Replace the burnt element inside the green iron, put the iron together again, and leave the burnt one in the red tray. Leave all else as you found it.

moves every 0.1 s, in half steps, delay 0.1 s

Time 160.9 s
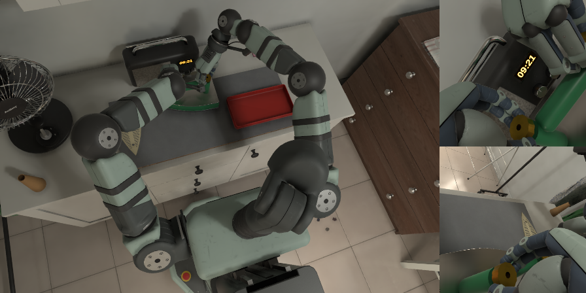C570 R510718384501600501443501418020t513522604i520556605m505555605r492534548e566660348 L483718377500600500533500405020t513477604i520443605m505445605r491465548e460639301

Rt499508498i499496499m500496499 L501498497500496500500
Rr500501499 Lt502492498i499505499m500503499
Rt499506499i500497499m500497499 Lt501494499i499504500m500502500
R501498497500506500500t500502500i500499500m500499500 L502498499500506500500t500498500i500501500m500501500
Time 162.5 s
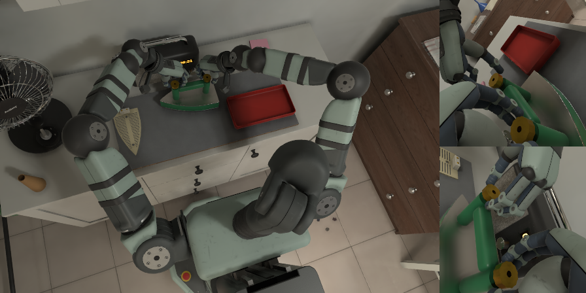C570 R511718384501600500426501567030t512518604i520561605m506561605r492534552e584639336 L484718377500600500400500492030t513482604i520440605m505439605r491466552e450655309

R497496499503596501500 L500498496500604500500
R499498498503562501500 L500498494498566501500r500500502
Rr500500501 L500498496498524501500
R501496497500504500500
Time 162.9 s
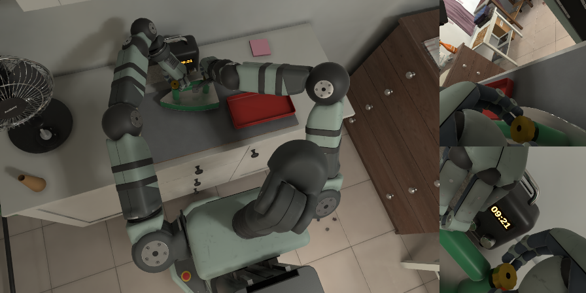C570 R510718384501600501472499596030t512518604i520561605m506561605r492534555e572637332 L484718377500600500414500550030t513482604i520439605m505439605r491466555e461666318

hold
hold
hold
hold
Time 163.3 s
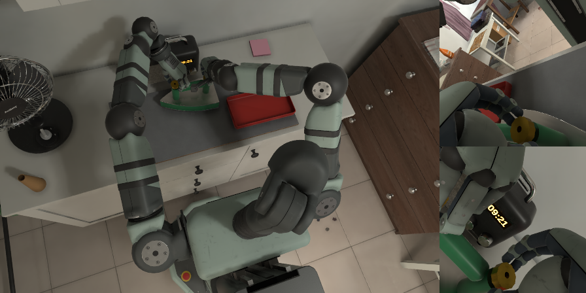C570 R510718384501600501473500596030t512518604i520561605m506561605r492534555e571637332 L484718377500600500414500550030t513482604i520439605m505439605r491466556e461666318

R502500499
R502502499
hold
hold
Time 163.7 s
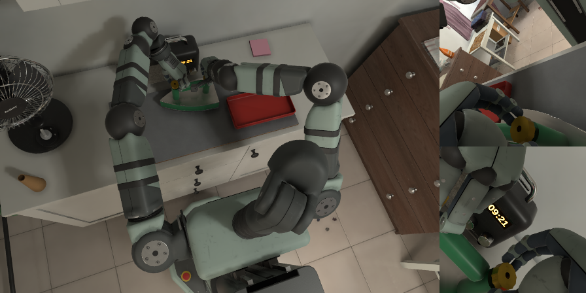C570 R511718384501600501473500596030t512518604i520561605m506561605r492534555e571637333 L484718377500600500413500550030t513482604i520439605m505439605r491466556e461666318

hold
Rt500503500i500497500m500496500 Lt500497500i500502500m500502500
R501498497500498500500t500505500i500496500m500495500 L500500496t500496500i500504500m500504500
Rm500495500 L500500496500498500500
Rt500499500i500496500m500495500 Lt500497500i500504500m500504500
R499498498500496500500t500499500i500496500m500499500 L501498497502496499500t500502500i500504500m501504500
